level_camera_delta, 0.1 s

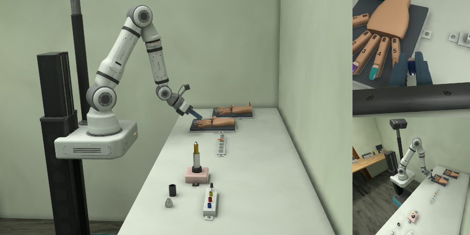R 91 494 1933, 75 63 19, 24 -1 -97, 11. Base. Camera 581, -1 25 97, 100 4 0

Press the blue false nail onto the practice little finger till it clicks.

R493503519501497498489
